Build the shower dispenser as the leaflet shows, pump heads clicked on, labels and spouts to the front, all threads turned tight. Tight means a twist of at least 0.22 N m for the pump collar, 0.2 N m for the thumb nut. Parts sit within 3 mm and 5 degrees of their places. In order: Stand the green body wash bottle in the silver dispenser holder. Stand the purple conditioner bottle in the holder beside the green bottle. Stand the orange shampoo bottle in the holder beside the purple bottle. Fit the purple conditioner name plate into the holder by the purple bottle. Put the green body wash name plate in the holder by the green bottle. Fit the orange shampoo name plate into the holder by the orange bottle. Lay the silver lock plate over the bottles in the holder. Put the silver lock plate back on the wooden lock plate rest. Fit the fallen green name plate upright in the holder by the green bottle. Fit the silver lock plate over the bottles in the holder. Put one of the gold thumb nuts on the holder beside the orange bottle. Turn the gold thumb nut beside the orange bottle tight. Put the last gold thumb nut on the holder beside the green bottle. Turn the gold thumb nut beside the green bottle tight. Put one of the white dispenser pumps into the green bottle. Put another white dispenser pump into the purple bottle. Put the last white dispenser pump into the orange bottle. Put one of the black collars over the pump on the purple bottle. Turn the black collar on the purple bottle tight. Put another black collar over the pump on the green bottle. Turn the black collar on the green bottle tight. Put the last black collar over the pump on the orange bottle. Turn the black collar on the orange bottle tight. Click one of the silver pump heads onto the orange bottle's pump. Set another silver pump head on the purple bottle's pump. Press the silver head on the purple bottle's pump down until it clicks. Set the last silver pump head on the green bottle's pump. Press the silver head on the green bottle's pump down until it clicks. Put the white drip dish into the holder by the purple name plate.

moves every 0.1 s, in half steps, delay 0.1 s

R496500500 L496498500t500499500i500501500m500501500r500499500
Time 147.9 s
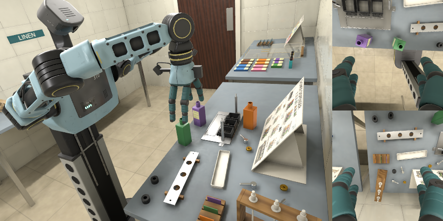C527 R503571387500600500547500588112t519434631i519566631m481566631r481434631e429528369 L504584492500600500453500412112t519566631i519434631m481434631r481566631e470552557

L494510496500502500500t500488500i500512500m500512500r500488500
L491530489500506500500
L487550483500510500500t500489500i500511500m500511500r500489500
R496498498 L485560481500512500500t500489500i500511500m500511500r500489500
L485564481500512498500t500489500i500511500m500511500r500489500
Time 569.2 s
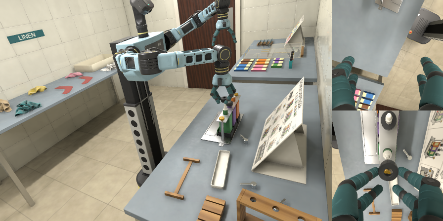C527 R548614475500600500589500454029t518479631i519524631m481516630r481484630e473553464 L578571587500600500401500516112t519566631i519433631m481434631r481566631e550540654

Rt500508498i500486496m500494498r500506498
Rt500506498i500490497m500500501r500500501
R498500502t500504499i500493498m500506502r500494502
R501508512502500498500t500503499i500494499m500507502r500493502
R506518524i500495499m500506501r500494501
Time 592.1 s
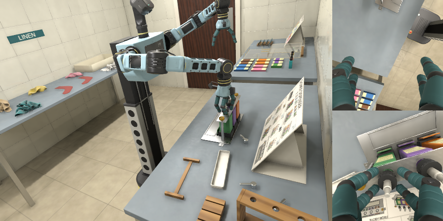C527 R552631483500600500572500570031t519477631i519524631m481524631r481476631e480556469 L578571587500600500401500516112t519566631i519433631m481434631r481566631e550541654

R496500500500368500500
R496500500500358500500
R496498500498354500500
R498498500500354500500
R498498500500352500500
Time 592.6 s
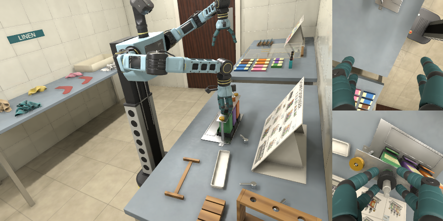C527 R552631483500600500494500600030t518477631i519523631m481523631r481477631e479557469 L578571587500600500401500516112t519566631i519433631m481434631r481566631e550540654

R498500500500354500500
R496500500500352498500
R496498500500354498500
R496498500500354498500
R498498500500354500500e504502504
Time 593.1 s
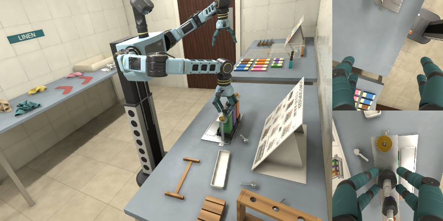C527 R552631483500600500412500547030t518477631i519523631m481523631r481477631e479559468 L579571587500600500401500516112t519566631i519433631m481434631r481566631e550540654

R498498500500352500500
R498498500500352498500
R496500500500354498500
R496500500500354498500
R496500500498354500500
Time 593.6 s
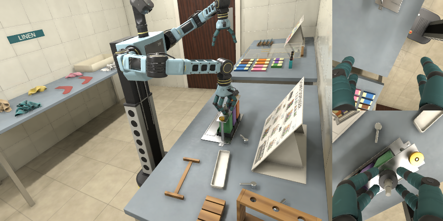C527 R553631483500600501414500449030t518477631i519523631m481523631r481477631e479559468 L579571587500600500401500516112t519566631i519433631m481434631r481566631e550540654

R498498500498354500500t500505500i500495500m500495500r500505500
R498498500500352500500
R498498500500378500500t500505500i500495500m500494500r500505500
R496500500500420500500t500505500i500495500m500494500r500505500
Rt500504500i500495500r500505500
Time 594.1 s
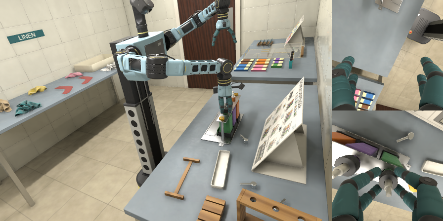C527 R553631483500600500496500400021t518482631i519519631m481518631r481482631e479561468 L578571587500600500401500516112t519566631i519433631m481434631r481566631e550540654

Rt500502499i500497499m500496499r500503499
R498498500502522498500t500506497i500490496m500489496r500510496
R498498500502568498500t500511496i500483493m500483493r500517493e504494502 Le500500496
R498498500500610500500t500512495i500482492m500482491r500518492
R498498500500632500500m500483492
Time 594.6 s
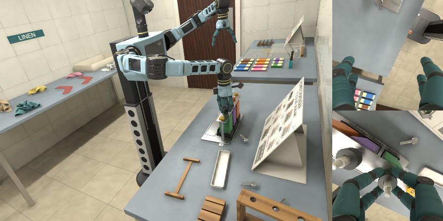C527 R552631483500600500500500400010t519487630i519513630m481512630r481487630e478561468 L579571587500600500401500516112t519566631i519433631m481434631r481566631e550540654

R498498500500642500500t500511495i500481491m500482491r500518491
R496498500500646500500m500482491
R496498500500648500500
R496498502500648500500
R498498502500648500500
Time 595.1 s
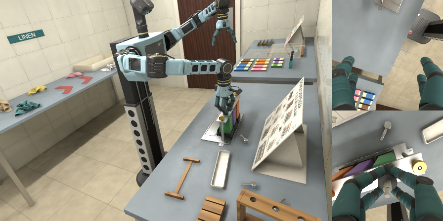C527 R552632483500600500418500443008t519488629i519513630m481511630r481489630e479560468 L579571587500600500401500516112t519566631i519433631m481434631r481566631e550540654

R498496502500648500500
R498496500500648500500e506490506
R498496500500648500500
R498496500500648500500
R496498500500648500500
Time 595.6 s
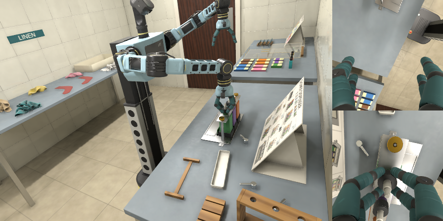C527 R552632483500600500409500541008t519488629i519513630m481510630r481489629e479558468 L578571587500600500401500516112t519566631i519433631m481434631r481566631e550540654

R496498500500648500500
R496496500500648500500
R496496500502624500500
R496496500502580500500t499512495r501515493
R496496502500540498500m500483491r500515492
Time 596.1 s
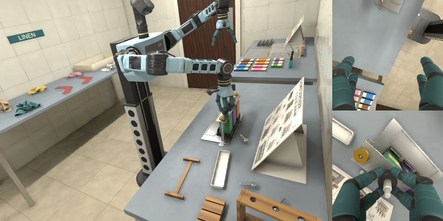C527 R553632483500600500485500599008t519487630i519512630m481510629r481491629e479557469 L579571587500600500401500516112t519566631i519433631m481434631r481566631e550540654

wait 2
R496496500500504500500
hold
Rt499506498i500491495m500490495r500508496
Rt499496501i500504500m500504500r500495501
Rt499489502i500513502m500513502r500486502
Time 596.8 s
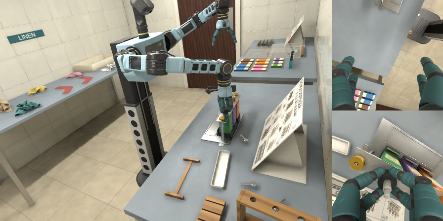C527 R553632483500600500501500600006t519488629i519510629m481510629r481491629e479557468 L579571587500600500401500516112t519566631i519433631m481434631r481566631e550540654

Rt499488501i500514502m500514502r500485502
Rt500489501i500513502m500514502r500486502
R498500500t500496500i500506500m500507500r500494500
Rt501500500i500502500m500501500r500499500
Rt500502500i500499500
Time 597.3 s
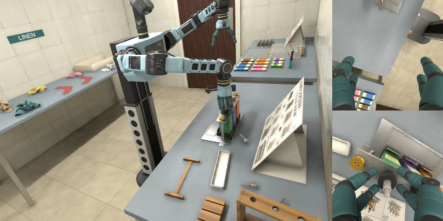C527 R552631483500600500502500600035t518474631i519525631m481525631r481475631e479557468 L578571587500600500401500516112t519566631i519433631m481434631r481566631e550540654

hold
hold
hold
R498478500
R498456500
R496434500
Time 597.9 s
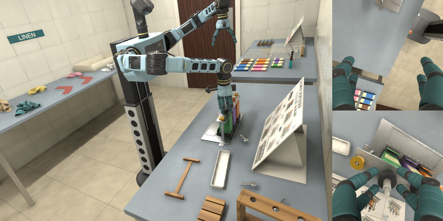C527 R553630483500600500503500600032t518476631i519524631m481524631r481476631e479557469 L578571587500600500401500516112t519566631i519433631m481434631r481566631e550540654

R496422500
R496414500
R496418500
R496440502
R498466502
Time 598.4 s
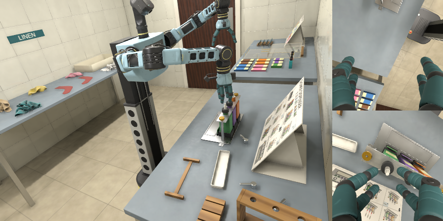C527 R552615483501600500503500600032t518476631i519524631m481524631r481476631e477550468 L578571587500600500401500516112t519566631i519433631m481434631r481566631e550540654

R498486500
hold
hold
hold
B501498502
B504491510
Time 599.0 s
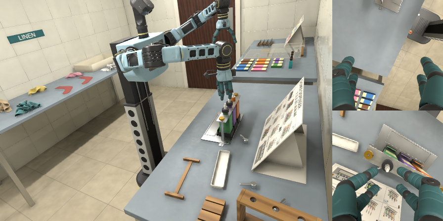C527 R552612483500600500503500600032t518476631i519524631m481524631r481476631e477549468 L578571587500600500401500516112t519566631i519433631m481434631r481566631e550540654

B509480520
B514470530
B518461539
B521454547
B525448553
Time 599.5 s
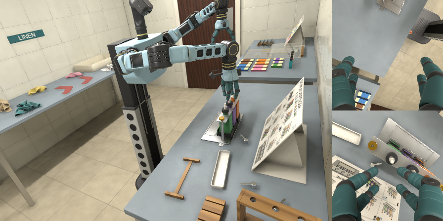C527 R559612480500600500494500600032t518476631i519524631m481524631r481476631e486549457 L576571585500600500400500507112t519566631i519433631m481434631r481566631e542540649

B527444558
B529442561
R498500500 B529442561
B529443560
B527445557
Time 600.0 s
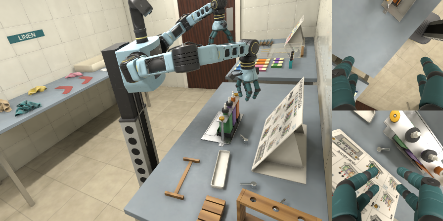C527 R578612472500600500472500596032t518476631i519524631m481524631r481476631e511549435 L571571579500600500401500485112t519566631i519433631m481434631r481566631e524540634

B524450552
B521456545
B517464537
B512473528
B508482518
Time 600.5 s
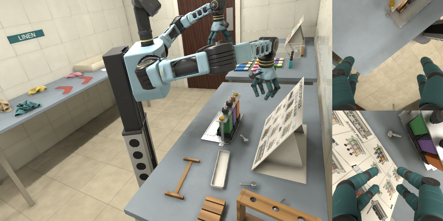C527 R595612469500600500455500589032t518476631i519524631m481524631r481476631e536549420 L569571573500600501406500467112t519566631i519433631m481434631r481566631e512540619

B503492508
hold
hold
hold
hold
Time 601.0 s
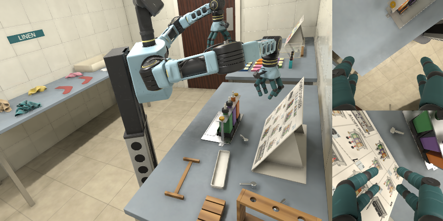C527 R598612470500600500452500588032t518476631i519524631m481524631r481476631e541549418 L568571573500600500407500464112t519566631i519433631m481434631r481566631e509540616

hold
hold
hold
hold
R483500477500484500500t500495500i500505500m500504500r500495500
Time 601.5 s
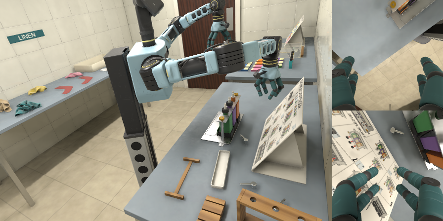C527 R598612470500600500452500588032t518476631i519524631m481524631r481476631e541549419 L568571572500600500407500464112t519566631i519433631m481434631r481566631e510540616

R467506452500468500500t500493500i500507500m500506500r500494500
R449518419500446500500i500506500m500506500r500494500
R432532396500430500500
R423542381500420500500
R420550377500414502500
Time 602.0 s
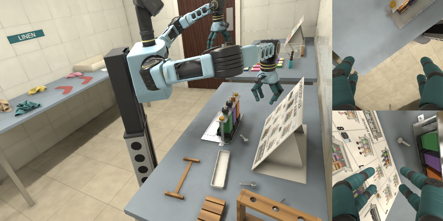C527 R592614459501600500432500573044t518470631i519530631m481530631r481470631e536549407 L568571573500600500407500464112t519566631i519433631m481434631r481566631e510540616

R418554377500414502500
R418558377500412502500
R418560377500414502500
R418560379498414500500
R420560379498414500500
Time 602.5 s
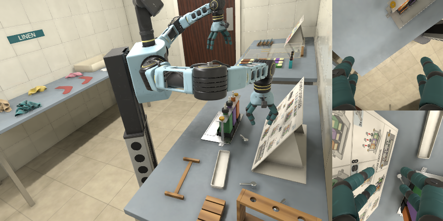C527 R576625434500600501402500522045t518469631i519530631m481530631r481470631e518555386 L568571572500600500407500464112t519566631i519433631m481434631r481566631e510540616

R420562379498414500500
R421562381498414502500
R421564381498414502500
R421566381498416500500
R421566383500416500500
